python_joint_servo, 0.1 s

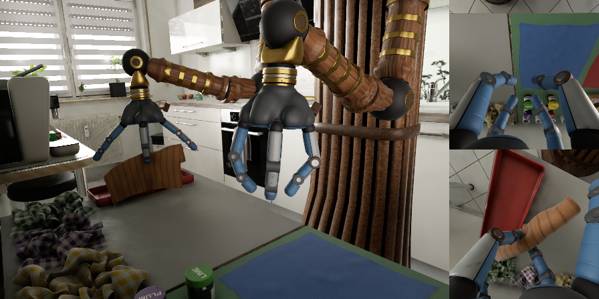R joints -39 24 55 96 -20 -109 -87, 655 -258 883, 0 1 -100, 40 91 0, 14, tips 0 -17 179, 146 0 157, 0 17 179, -146 0 157. L joints 1 9 -1 110 0 -110 -45, 625 246 908, 14 0 -99, -70 71 -10, 50, tips 0 35 179, 34 0 179, 0 -35 179, -35 0 179. Torso joints 493. Base. Camera 1007 630 1100, -58 -79 -22, -80 60 -5
right.servo_j([-0.685, 0.422, 0.965, 1.674, -0.350, -1.900, -1.511])
right.gripper.move(0.014)
right.move_thumb(0.000, -0.017, 0.179)
right.move_index(0.146, 0.000, 0.157)
right.move_middle(0.000, 0.017, 0.179)
right.move_ring(-0.146, 0.000, 0.157)
left.servo_j([0.021, 0.153, -0.026, 1.914, -0.001, -1.917, -0.788])
left.gripper.move(0.050)
left.move_thumb(0.000, 0.035, 0.179)
left.move_index(0.034, 0.000, 0.179)
left.move_middle(0.000, -0.035, 0.179)
left.move_ring(-0.035, 0.000, 0.179)
torso.move(0.493)
base.move(0.000, 0.000, 0.000)

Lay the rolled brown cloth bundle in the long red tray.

right.servo_j([-0.633, 0.415, 0.938, 1.671, -0.340, -1.894, -1.621])
right.gripper.move(0.012)
right.move_thumb(0.000, -0.017, 0.178)
right.move_index(0.145, 0.000, 0.158)
right.move_middle(0.000, 0.016, 0.178)
right.move_ring(-0.145, 0.000, 0.158)
left.move_index(0.035, 0.000, 0.179)
